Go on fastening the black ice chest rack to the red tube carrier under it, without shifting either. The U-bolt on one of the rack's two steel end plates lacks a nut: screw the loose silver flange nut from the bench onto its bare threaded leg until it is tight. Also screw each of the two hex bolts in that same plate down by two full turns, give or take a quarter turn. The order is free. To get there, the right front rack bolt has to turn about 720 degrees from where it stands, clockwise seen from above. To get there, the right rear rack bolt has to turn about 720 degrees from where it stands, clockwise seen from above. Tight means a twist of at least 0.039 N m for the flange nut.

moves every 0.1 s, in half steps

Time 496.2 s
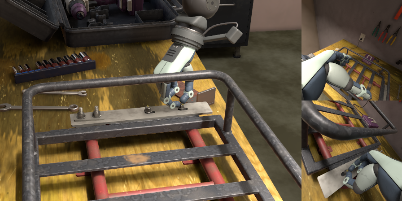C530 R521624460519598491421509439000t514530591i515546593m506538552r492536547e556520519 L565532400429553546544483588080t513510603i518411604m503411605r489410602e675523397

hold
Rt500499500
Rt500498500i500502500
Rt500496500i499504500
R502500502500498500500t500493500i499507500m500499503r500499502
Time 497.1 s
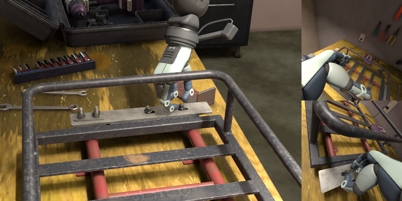C530 R522624460521598495436509424010t514524590i514555592m506538558r492534553e553522521 L565532400429553546544483588080t513510603i518411604m503411605r489410602e675523397

R502498500498456500500m500499504
R502498500498466500500
R502498500500480500500
hold
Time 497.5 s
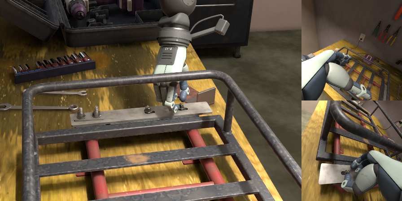C530 R522624460521598500459509409009t514524591i514555592m506537562r492534555e550525523 L565532400429553546544483588080t513510603i518411604m503411605r489410602e675523397

hold
R504500502500496500500t500501500i500498500
R506502502500492500500t501505500i501495500
R504502502500494500500
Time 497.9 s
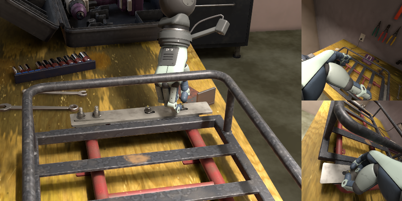C530 R523624460522598501462509408005t515526591i515552592m506537562r492534555e550525522 L565532400429553546544483588080t513510603i518411604m503411605r489410602e675523397

Rt500503500i501495500
Rt500502500i501495500
Ri500495500
Rt500502500i500495500
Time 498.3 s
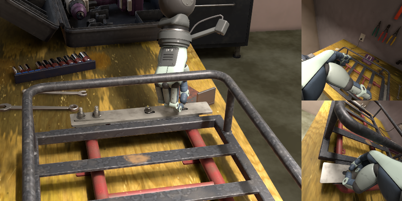C530 R522624460521598501462509408000t515529591i516547592m506537562r492534555e550525522 L565532400429553546544483588080t513510603i518411604m503411605r489410602e675523397

Rt500504500i500500499
Rt500504498i501495497
Rm500500499r500500499
R502500504500508500500
R502498504500514500500t500504497i501494497m500500498r500500498
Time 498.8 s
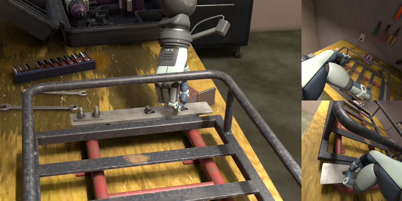C530 R522624460522598500459509409000t515530591i515547592m506537561r492534554e550525522 L565532400429553546544483588080t513510603i518411604m503411605r489410602e675523397

R502498504500518500500t500505497i501493497
R500498504500518500500t501506497m500500498
Rt501507496i501492496r500500499
Ri502492495
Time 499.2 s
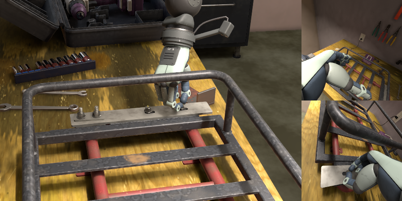C530 R522624460521598498450509414000t514530591i515546592m506537559r492534553e551524522 L565532400429553546544483588080t513510603i518411604m503411605r489410602e675523397

Rt501508496i502491495m500500499
hold
Rt501509495i501490494r500501499
hold
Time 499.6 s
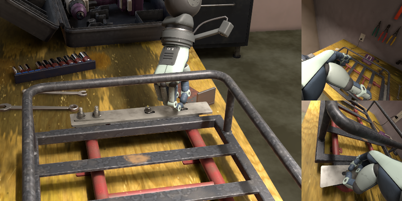C530 R522624460521598498450509414000t514530591i516546592m506537558r492535552e551524522 L565532400429553546544483588080t513510603i518411604m503411605r489410602e675523397

Rt501511494i501489493m500500499
hold
Rt502512493i503488492r500500499
hold
Rt502513492i503487491m500500499
hold
Rt502515491i503486490r500500499
hold
Rt503516490i504485489m500500499
hold
Rt503517489i504484488
hold
Rt503518488i504483487r500500499
hold
Rt503519487i504482486m500500499
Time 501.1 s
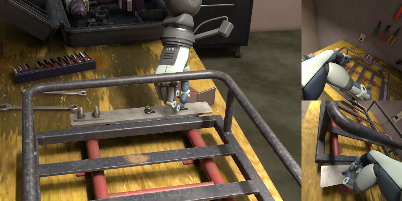C530 R522624460521598498450509414000t515530591i516546592m506537555r492535549e551524522 L565532400429553546544483588080t513510603i518411604m503411605r489410602e675523397

hold
Rt503520487i504481485r500501499
hold
Rt504521485i505480483m500501499
hold
hold
R502500504t504522484i505479482
hold
Rt504523483i506478481m500500499r500500499
hold
Rt504524481i506477479
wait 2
R502500504500504500500
R502502504500506500500
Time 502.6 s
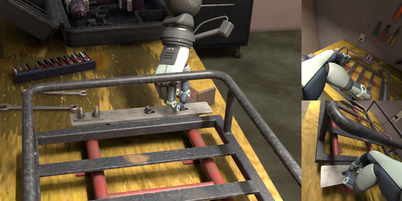C530 R522624460521598498450509414000t515530591i516546592m506538553r492536547e551524522 L565532400429553546544483588080t513510603i518411604m503411605r489410602e675523397

R502502504500506500500
R502504506500508500500e496504504
R502504506500512500500
R502504506500514500500
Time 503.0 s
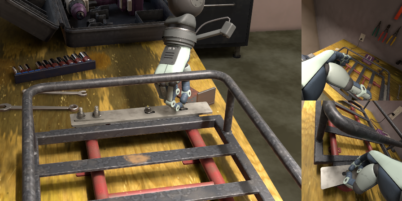C530 R522624460521598497444509417000t514531591i516546593m506538553r492536547e551523523 L565532400429553546544483588080t513510603i518411604m503411605r489410602e675523397

R502504506500514500500
R502504506500516500500
R502504506500518500500
R502504506500518500500
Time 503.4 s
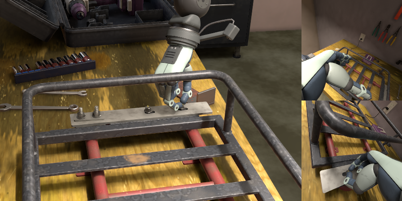C530 R522624460521598494436509423000t513531591i516546593m506538553r492536547e553522522 L565532400429553546544483588080t513510603i518411604m503411605r489410602e675523397

R502504506500518500500
R502504506500518500500
R502504506502520500500
R502504506502520500500
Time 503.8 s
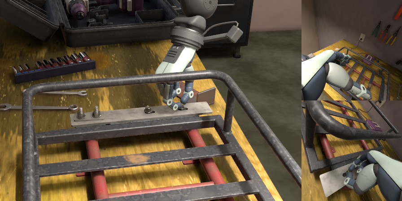C530 R522624460519598491426509434000t512531591i516546593m506538553r492536547e554521520 L565532400429553546544483588080t513510603i518411604m503411605r489410602e675523397

hold
R502504506500506498500
hold
hold
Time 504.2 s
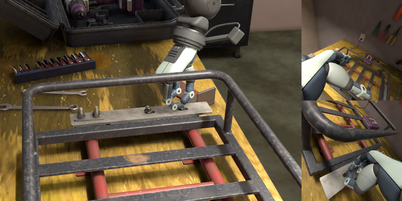C530 R522624460519598490422509438000t512531591i516547593m506538553r492536547e555521519 L565532400429553546544483588080t513510603i518411604m503411605r489410602e675523397

R500504506500484500500
R500504506500468500500t508524481
R500504506500464500500
R500502506500468500500
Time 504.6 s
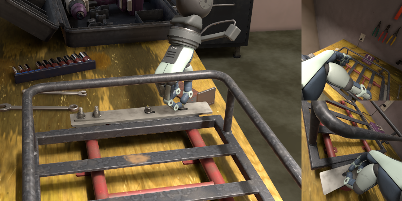C530 R522624460521598494435509424000t514531591i516546593m506538553r492536547e553522522 L565532400429553546544483588080t513510603i518411604m503411605r489410602e675523397

R500502504500472500500
R500502504500478500500
R500502506500486500500
hold
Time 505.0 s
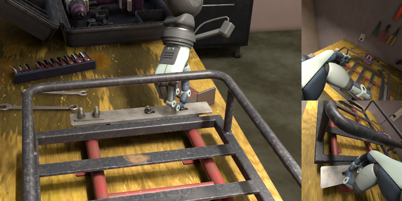C530 R522624460521598497449509415000t515530591i516546593m506538553r492536547e551524523 L565532400429553546544483588080t513510603i518411604m503411605r489410602e675523397

hold
hold
R502504506500512500500
R502506506500522500500
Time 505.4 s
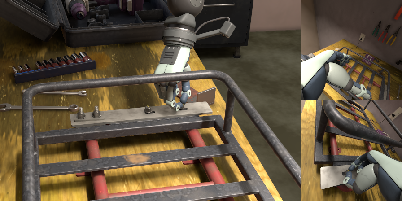C530 R522624460521598496444509417000t514530591i516546593m506538553r492536547e551524523 L565532400429553546544483588080t513510603i518411604m503411605r489410602e675523397

R502506506500516500500
hold
R500506504502502500500
hold
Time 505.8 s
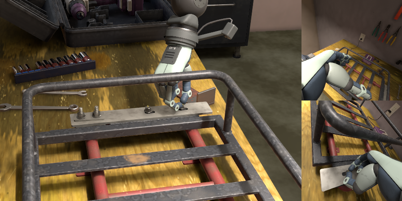C530 R522624460521598495440509420000t514530591i516546593m506538553r492536547e552523522 L565532400429553546544483588080t513510603i518411604m503411605r489410602e675523397

hold
R502506506500510500500
R502506506500518500500
R502506506500514500500
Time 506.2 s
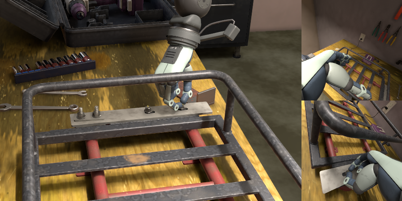C530 R522624460520598494434508425000t514531591i516546593m506538553r492536547e553522522 L565532400429553546544483588080t513510603i518411604m503411605r489410602e675523397

hold
hold
R502506506502510498500
R502506506502518498500
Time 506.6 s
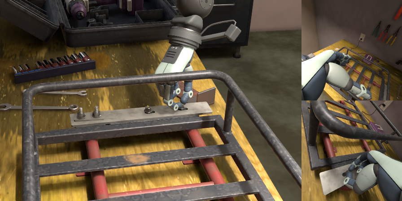C530 R522624460520598493432509427000t513531591i516546593m506538553r492536547e553522521 L565532400429553546544483588080t513510603i518411604m503411605r489410602e675523397

hold
R502506506500506500500
hold
hold
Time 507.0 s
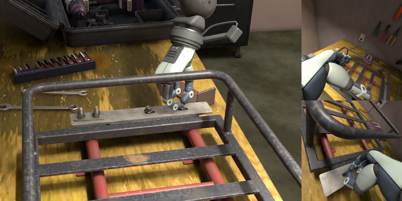C530 R522624460519598492428509431000t513531591i516546593m506538553r492536547e554521521 L565532400429553546544483588080t513510603i518411604m503411605r489410602e675523397

R502506506500510500500
R502506506502518500500
R502506506502514500500
hold
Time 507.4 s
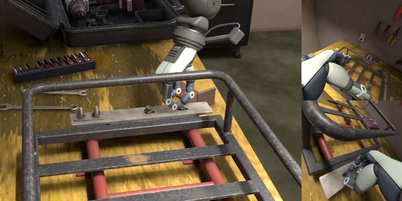C530 R522624460518598490422508438000t513531591i516546593m506538553r492536547e555521519 L565532400429553546544483588080t513510603i518411604m503411605r489410602e675523397

hold
R502506506500508498500
R502506506500514498500
R502506506500518500500
